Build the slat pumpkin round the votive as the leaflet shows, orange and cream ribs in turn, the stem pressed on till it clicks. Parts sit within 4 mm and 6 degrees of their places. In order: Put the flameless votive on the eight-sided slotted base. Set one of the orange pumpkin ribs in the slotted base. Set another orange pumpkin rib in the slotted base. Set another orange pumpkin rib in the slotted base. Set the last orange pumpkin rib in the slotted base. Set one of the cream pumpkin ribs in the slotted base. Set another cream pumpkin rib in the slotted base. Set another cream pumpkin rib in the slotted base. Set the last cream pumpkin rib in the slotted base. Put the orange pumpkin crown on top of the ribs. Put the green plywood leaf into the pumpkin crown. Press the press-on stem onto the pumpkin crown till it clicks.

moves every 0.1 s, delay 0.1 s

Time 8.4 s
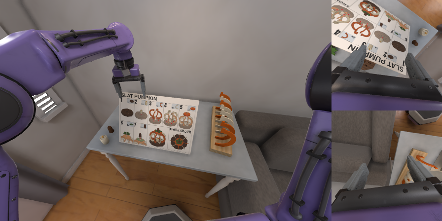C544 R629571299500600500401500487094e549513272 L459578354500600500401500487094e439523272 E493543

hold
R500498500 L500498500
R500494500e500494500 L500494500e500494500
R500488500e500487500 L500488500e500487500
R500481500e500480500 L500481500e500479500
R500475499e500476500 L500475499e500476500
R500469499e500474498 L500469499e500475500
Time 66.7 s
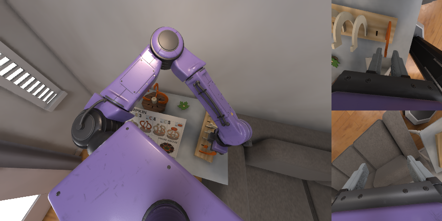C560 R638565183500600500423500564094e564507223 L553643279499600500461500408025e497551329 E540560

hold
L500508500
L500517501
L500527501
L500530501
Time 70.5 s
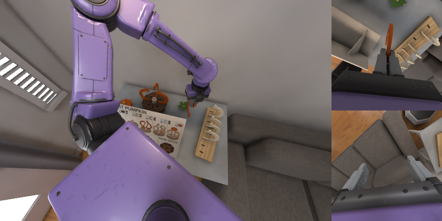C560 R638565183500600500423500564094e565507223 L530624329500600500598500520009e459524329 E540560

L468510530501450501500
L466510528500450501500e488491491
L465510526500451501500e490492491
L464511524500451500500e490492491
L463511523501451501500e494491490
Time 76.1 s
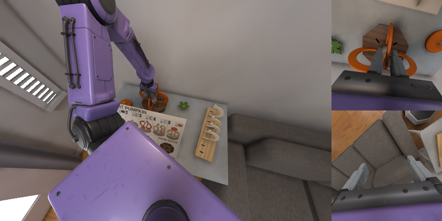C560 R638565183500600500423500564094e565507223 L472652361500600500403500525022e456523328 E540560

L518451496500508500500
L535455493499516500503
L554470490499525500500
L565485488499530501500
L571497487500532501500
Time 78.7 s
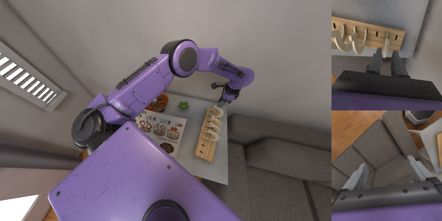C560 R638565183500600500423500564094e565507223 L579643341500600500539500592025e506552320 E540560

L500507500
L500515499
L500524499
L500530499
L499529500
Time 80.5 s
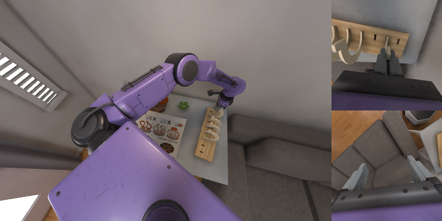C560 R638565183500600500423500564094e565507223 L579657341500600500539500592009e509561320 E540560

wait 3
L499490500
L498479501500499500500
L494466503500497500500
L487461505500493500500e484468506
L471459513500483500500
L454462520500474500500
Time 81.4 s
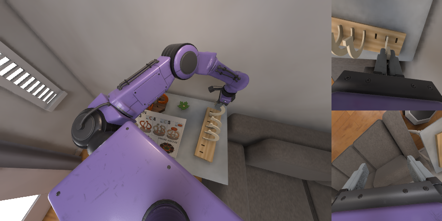C560 R638565183500600500423500564094e564507223 L577648342500600500535500594009e506553321 E540560

L441467528499466500500
L435471531499462501500
L433473533499460501500
L433473534499460501500
L434474535499460501500
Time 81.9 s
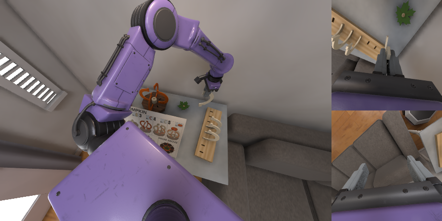C560 R638565183500600500423500564094e565507223 L554633353501600500487500599009e489532324 E540560

L434474535499460501500e459475498
L434474535500460501500e461478497
L434474535500460501500
L434474535500461501500
L434474535499461501500
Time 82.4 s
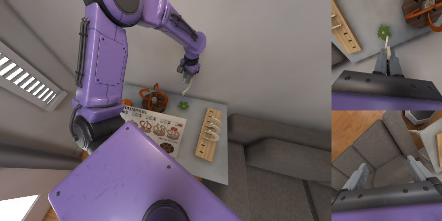C560 R638565183500600500423500564094e565507223 L524621369501600500432500573009e470521323 E540560

L434474535500460501500
L433474535500460501500
L432475534500460501500
L432478532500460501500
L432494529500461501500
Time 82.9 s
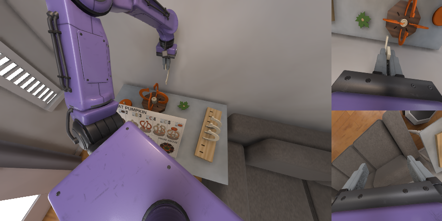C560 R638565183500600500423500564094e565507223 L495610384501600500402501521009e458515320 E540560

L435513524500463501500e485507508
L445538514500469501500
L458555503500475501500
L476565489501480501500
L491566479501483500500
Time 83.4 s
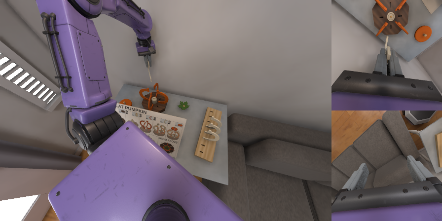C560 R638565183500600500423500564094e565507223 L469617392500600499405500469009e452518323 E540560

L502559477501486500500
L506551481500490500500
L505540489500494500500
L503530494500497500500
L501517498
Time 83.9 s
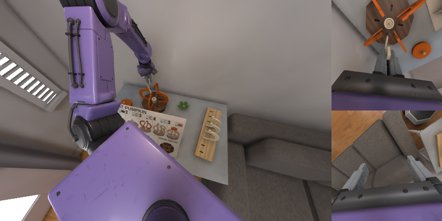C560 R638565183500600500423500564094e564507223 L468643385500600499413500450009e457525330 E540560

hold
hold
hold
hold
hold
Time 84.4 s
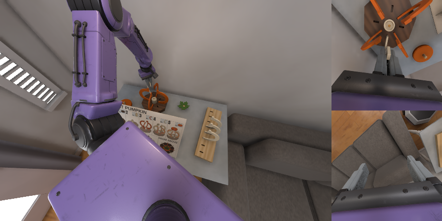C560 R638565183500600500423500564094e565507223 L468647384500600500414500449009e458527332 E540560

L499502500
L499504500
L500506499
L500506500
L500506500
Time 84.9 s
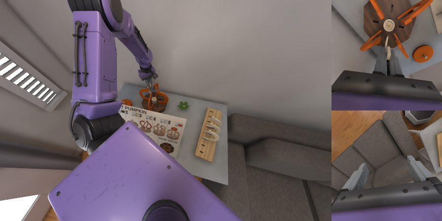C560 R638565183500600500423500564094e565507223 L468648384500600500414500449009e458528332 E540560

L500506500
L500507500
L500507500
L500506500
L500506500
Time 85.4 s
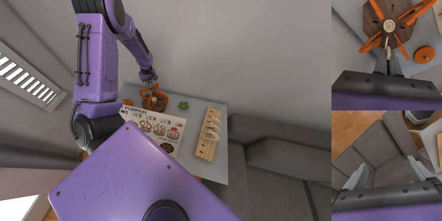C560 R638565183500600500423500564094e565507223 L468651384500600500414500449009e459530334 E540560

L500506500
L500506500
L500506500
L500506500
L500506500
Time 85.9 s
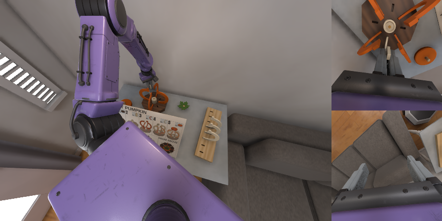C560 R638565183500600500423500564094e565507223 L468654384500600500414500449009e459532335 E540560

L500506500
hold
hold
hold
hold
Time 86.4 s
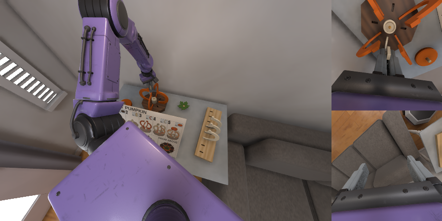C560 R638565183500600500423500564094e565507223 L468656384500600500414500450009e459533336 E540560

L500500501
hold
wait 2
L500501500500500500513
hold
hold
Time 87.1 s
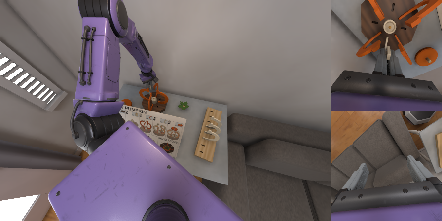C560 R638565183500600500423500564094e565507223 L468656384500600500414500449014e459533336 E540560

hold
L500499500
L500492499
L500483499
L501468498
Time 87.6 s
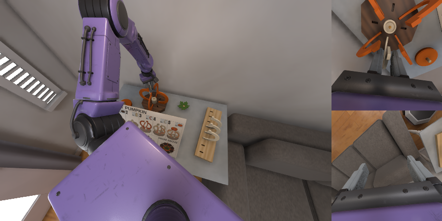C560 R638565183500600500423500564094e565507223 L468655384500600499414500449022e459533336 E540560

L503456497500502500500
L514451490500510500500
L529454482500520500503
L545468472500531500500
L555483466500538500500
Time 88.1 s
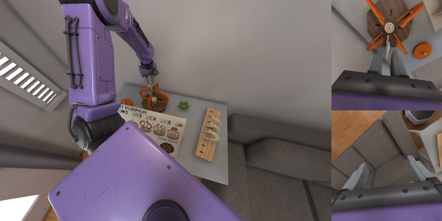C560 R638565183500600500423500564094e565507223 L473638381500600500409500459026e459521326 E540560

L560496462499543500500
L561500462499544500500
L562501462499544500500e516499495
L562501461500543500500e517501497
L562501461500543500500e519503498
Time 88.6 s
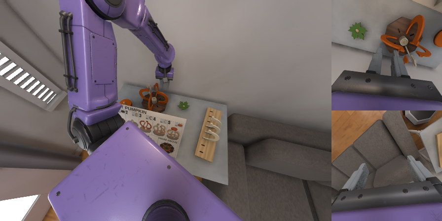C560 R638565183500600500423500564094e564507223 L498634365500600500402500521025e465516319 E540560

L562501461500543499500
L562502461499543499500
L562501461499543499500
L561502461499543500500
L561501462500543500500
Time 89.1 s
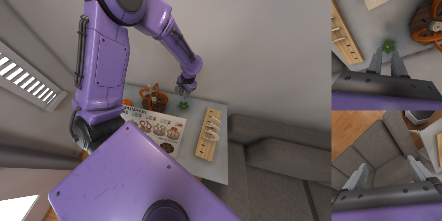C560 R638565183500600500423500564094e564507223 L526634348499600500437500577025e476519319 E540560

L562501462500543499500
L562501462500543499500
L560502462499542499500
L556503464500540499500
L548509470500533499500
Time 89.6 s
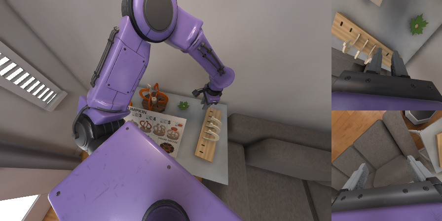C560 R638565183500600500423500564094e564507223 L554635331499600500499500600025e490527318 E540560

L538516477500526499500
L526521485500518499500
L515521491500511499500e514521503
L507515496500505499500
hold
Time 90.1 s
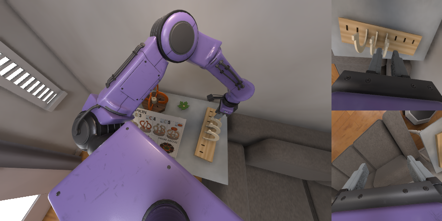C560 R638565183500600500423500564094e564507223 L570641321499600500538500593025e501538317 E540560

hold
hold
hold
L500508501
L500517501
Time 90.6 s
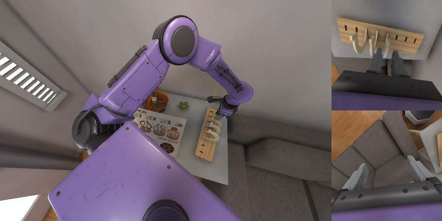C560 R638565183500600500423500564094e565507223 L571643320500600500539500592025e502539317 E540560

L499527501
L500530500
L500528500
L500522500
L499513500
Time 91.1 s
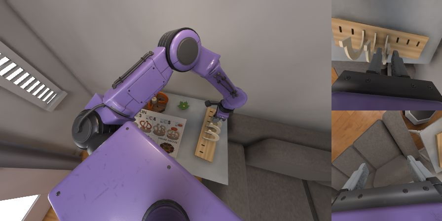C560 R638565183500600500423500564094e564507223 L571654320500600500539500592025e505546318 E540560

hold
L500501500
hold
L500500500500500500475
hold
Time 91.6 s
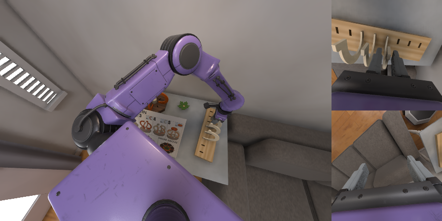C560 R638565183500600500423500564094e565507223 L571657320500600500539500592025e507548318 E540560

hold
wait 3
L500491500
L499481501
L496469503500499500500
L491464507500497500500
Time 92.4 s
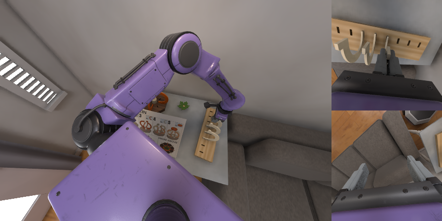C560 R638565183500600500423500564094e564507223 L570654320500600500539500592009e506546317 E540560

L479464517500493500500
L466468529500489501500
L456478542499486501500e461478518
L451488550499484501500e460485521
L450496555499483500500e462492522
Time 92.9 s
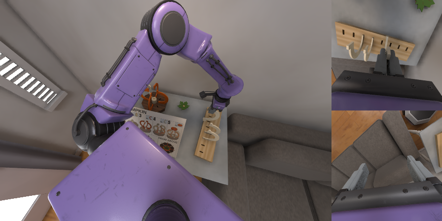C560 R638565183500600500423500564094e564507223 L560640330500600501528499596009e494533321 E540560

L451498556500482500500e464494519
L452499557500482501500e466498518
L453499556501482501500e467500516
L452499556501482501500
L451499554501482500500
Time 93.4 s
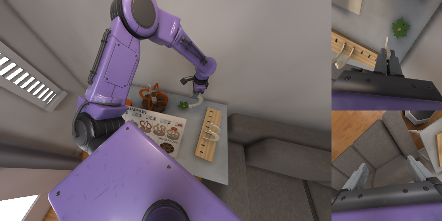C560 R638565183500600500423500564094e565507223 L538638354500600499501501600009e477531330 E540560

L448498552500483500500
L446498549500483500500
L441498543500483501500
L437500535500482501500
L435502521500483501500e461496501
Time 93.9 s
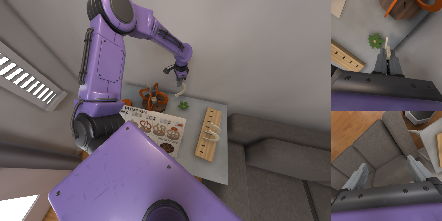C560 R638565183500600500423500564094e565507223 L515638377500600500474500596009e463532335 E540560

L437505509500484500500
L447512497500487500500
L459518491500490501500
L475521490500494501500
L487520493500496501500
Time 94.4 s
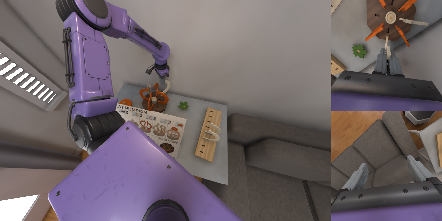C560 R638565183500600500423500564094e565507223 L489642381501600500452501588009e448531334 E540560

L495514497
hold
L499501500
hold
hold
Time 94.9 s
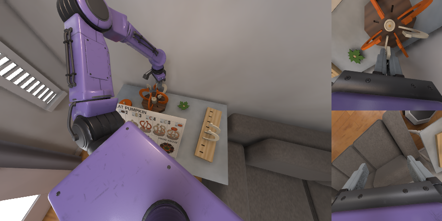C560 R638565183500600500423500564094e564507223 L485647379500600500449500586009e448532335 E540560

hold
L500502500
L500504500
L500506500
L500506500
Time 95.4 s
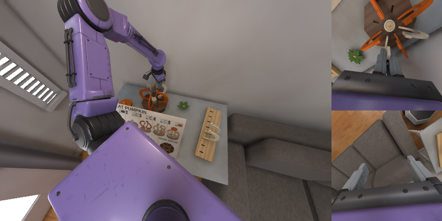C560 R638565183500600500423500564094e565507223 L485648379500600500449500586009e448532335 E540560

L500506500
L500506500
L500506500
L500506500
L500506500
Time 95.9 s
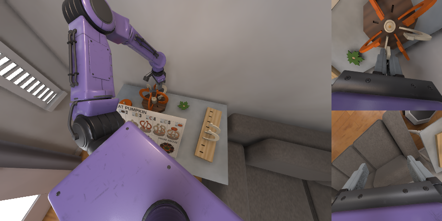C560 R638565183500600500423500564094e565507223 L485651379500600500449500586009e449534336 E540560

L500506500
L500506500
L500506500
L500506500
L500506500
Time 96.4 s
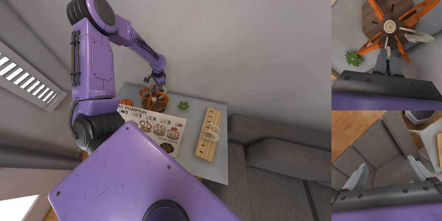C560 R638565183500600500423500564094e565507223 L485654379500600500449500586009e450535337 E540560

L500506500
L500506499
hold
hold
L500502500
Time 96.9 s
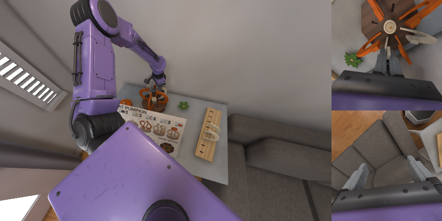C560 R638565183500600500423500564094e565507223 L485656380500600500449500586009e451536338 E540560

hold
hold
L500500500
hold
hold
hold
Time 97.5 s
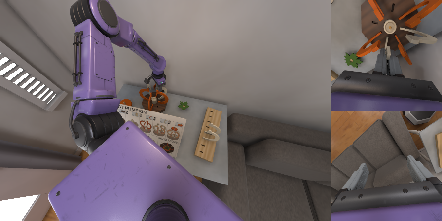C560 R638565183500600500423500564094e565507223 L485656379500600500449500586009e451536338 E540560

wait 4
L500500500500500500513
hold
hold
hold
L500498500
